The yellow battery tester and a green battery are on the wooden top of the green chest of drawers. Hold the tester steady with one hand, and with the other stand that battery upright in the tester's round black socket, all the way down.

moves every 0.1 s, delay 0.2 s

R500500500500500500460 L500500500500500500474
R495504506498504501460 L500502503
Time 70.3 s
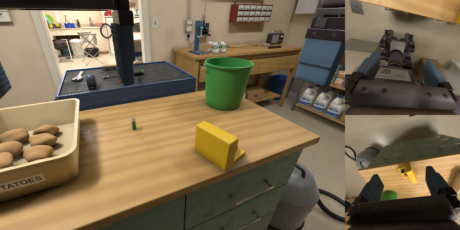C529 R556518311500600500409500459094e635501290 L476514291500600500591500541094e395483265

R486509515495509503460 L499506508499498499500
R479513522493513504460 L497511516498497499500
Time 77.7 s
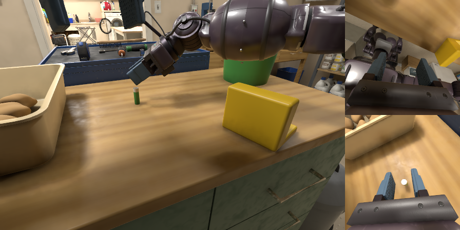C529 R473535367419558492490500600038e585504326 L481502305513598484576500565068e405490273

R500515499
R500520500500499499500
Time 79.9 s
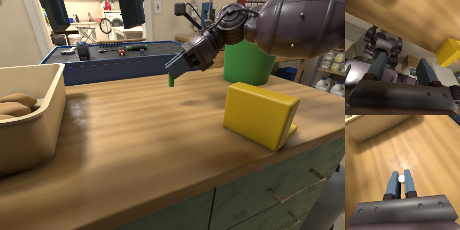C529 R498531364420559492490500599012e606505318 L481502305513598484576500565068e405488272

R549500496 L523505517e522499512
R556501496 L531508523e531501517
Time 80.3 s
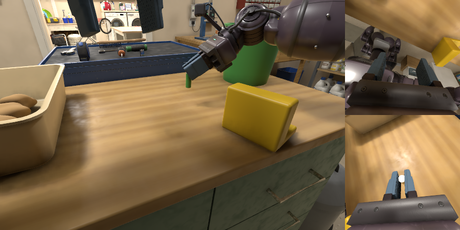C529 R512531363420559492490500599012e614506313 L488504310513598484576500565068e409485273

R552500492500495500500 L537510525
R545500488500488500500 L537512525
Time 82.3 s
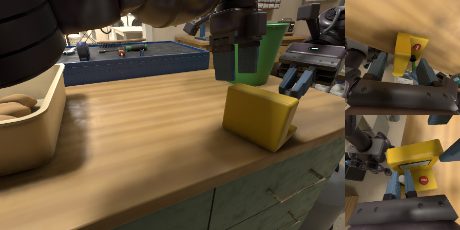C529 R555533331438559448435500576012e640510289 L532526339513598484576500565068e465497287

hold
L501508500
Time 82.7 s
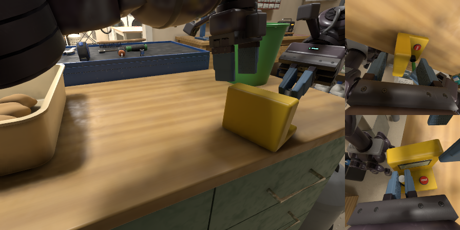C529 R555533331438559448435500576012e640510289 L532527339513598484576500565068e464498287

L502523497500499499460e492505503
L503519497500500500460e497502501
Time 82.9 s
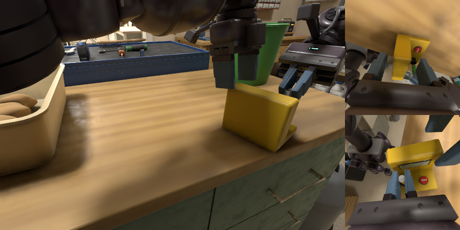C529 R555533331438559448435500576012e640510289 L533531339513598484576500565068e464499288

L502513498500500500460e498499500
L501506499500500500460e499500500
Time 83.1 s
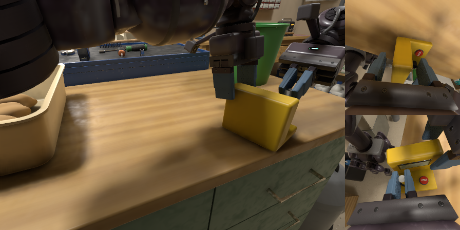C529 R555533331438559448435500576012e640510289 L533536338514598484576500565068e462500289

L500502499500500500460
L500501500500500500490
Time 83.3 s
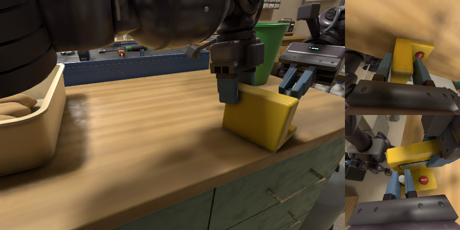C529 R555533331438558448435500576012e640511289 L534538338514598484576500565041e462500288

L500501500500500500490
L500501500500500500490
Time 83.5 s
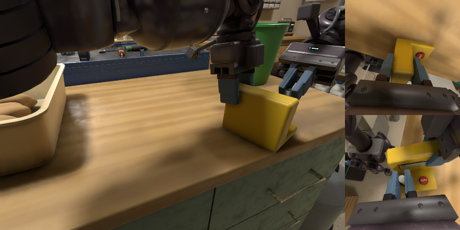C529 R555533331438559448435500576012e640510289 L534539337514598484576500565040e462500289

hold
hold
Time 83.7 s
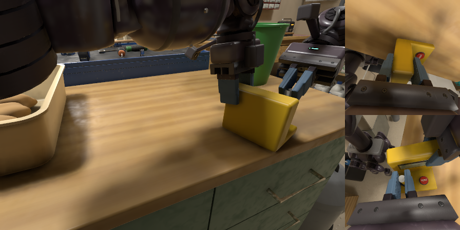C529 R555533331438559448435500576012e640510289 L534539338514598484576500565040e462500289

hold
hold
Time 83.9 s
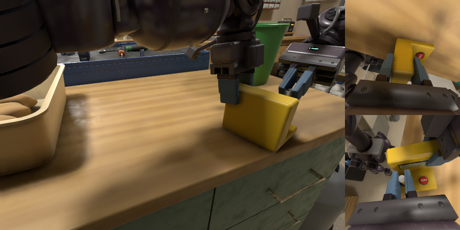C529 R555533331438559448435500576012e640511289 L534539338514598484576500565040e462500289

hold
hold
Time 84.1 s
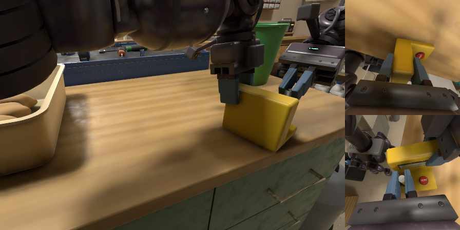C529 R555533331438559448435500576012e640511289 L534539338514598484576500565040e462500289

hold
hold
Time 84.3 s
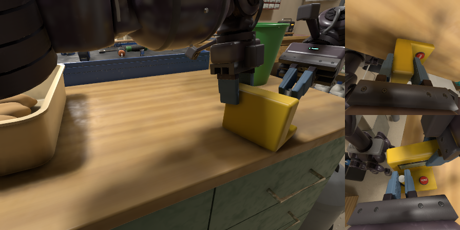C529 R555533331438559448435500576012e640510289 L534539338514598484576500565040e462500289

R500505500
R500511500
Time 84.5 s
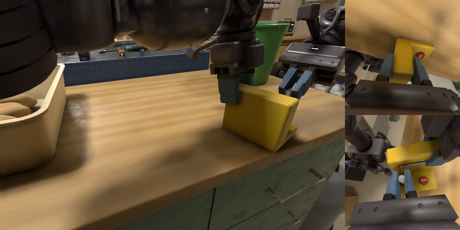C529 R555533331438559448435500576012e640510289 L534539338514598484576500565040e462500289

R500513500
R500511500
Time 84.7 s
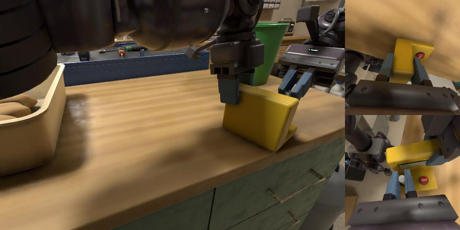C529 R555534330438559448435500576012e640511289 L534539338514598484576500565040e462500289

R500511500
R500512500
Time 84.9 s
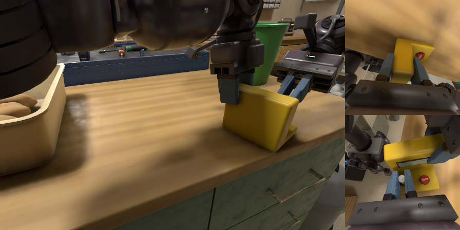C529 R555537330438558448435500576012e640511289 L534539337514598484576500565040e462500289

R500513500
R500513500
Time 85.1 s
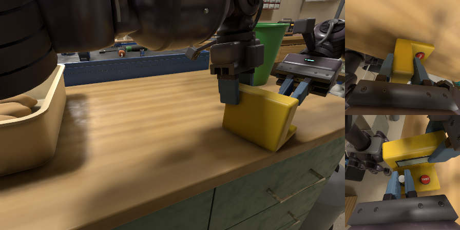C528 R555539331438558448435500576012e640511289 L534539338514598484576500565040e462500289

hold
R501511500
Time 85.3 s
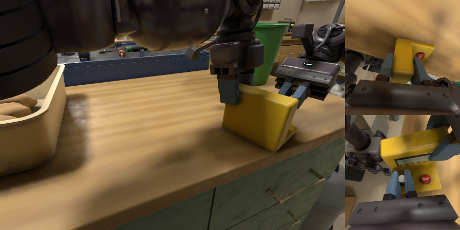C528 R555540331438558448435499576012e640511289 L534539338514598484576500565040e462500289

hold
hold
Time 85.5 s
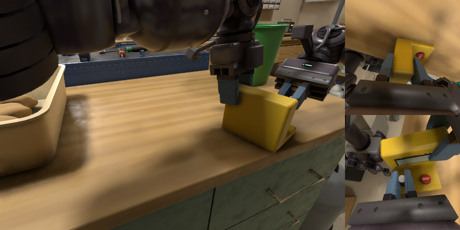C528 R555540331437558448435499576012e640511289 L534539338514598484575500566040e462501289

R501512500
R501513500
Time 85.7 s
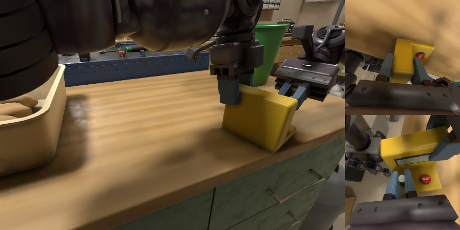C528 R555540331437557447436499576012e640511289 L534539338514598484575500566040e462501289

R501513500
hold
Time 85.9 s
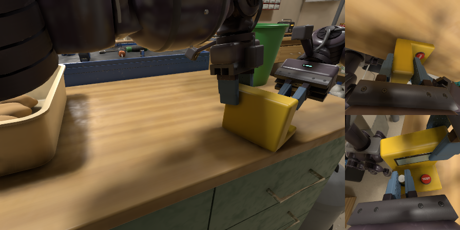C528 R555541331437557447436499576013e640511289 L534539338514598484575500566040e462501289

hold
hold
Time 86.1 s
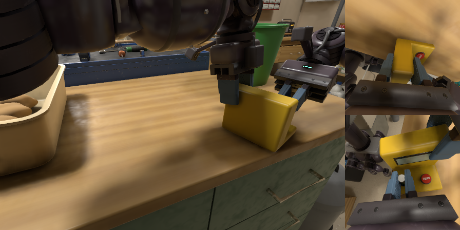C528 R555541331437557447436499576013e640511289 L534539338514598484575500566040e462500289

R500507500
R500503500500499498518
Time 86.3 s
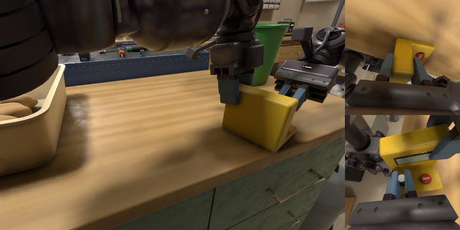C528 R555541331437557447436499576012e640511289 L534539338514598484575500566040e462500289

hold
R501503500501500498500
